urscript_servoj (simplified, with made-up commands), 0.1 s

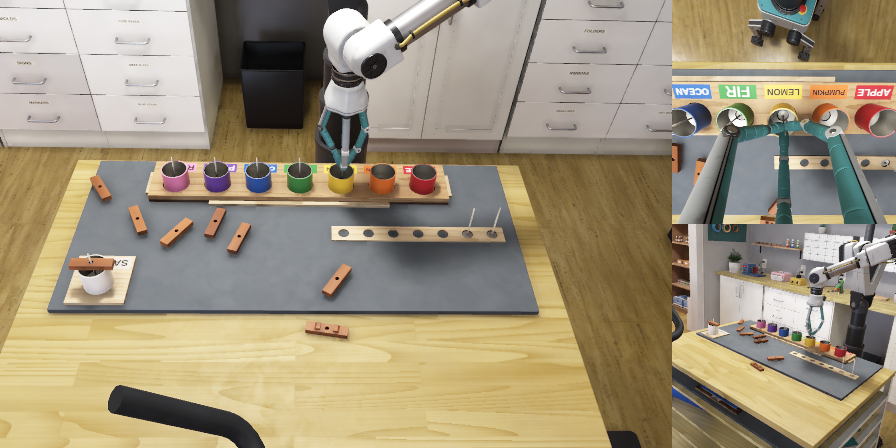R joints 103 13 112 129 -83 -63 -128, 118 -493 956, 0 0 -100, 97 -24 0, 0, tips 0 -5 199, 5 3 200, -7 4 200. Torso joints 458. Base. Camera 334 -1473 1818, -15 67 -72, 97 26 3
servoj([1.7892, 0.2340, 1.9590, 2.2518, -1.4522, -1.1013, -2.2360])
rq_move(255)
set_thumb([0.000, -0.005, 0.199])
set_index([0.005, 0.003, 0.200])
set_middle([-0.007, 0.004, 0.200])
set_torso([0.458])
set_base([0.000, 0.000, 0.0000])

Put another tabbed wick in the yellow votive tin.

servoj([1.7836, 0.2389, 1.9670, 2.2499, -1.4423, -1.0986, -2.2417])
set_thumb([0.000, -0.002, 0.199])
set_index([0.002, 0.001, 0.198])
set_middle([-0.004, 0.003, 0.199])
set_base([0.000, 0.000, -0.0001])
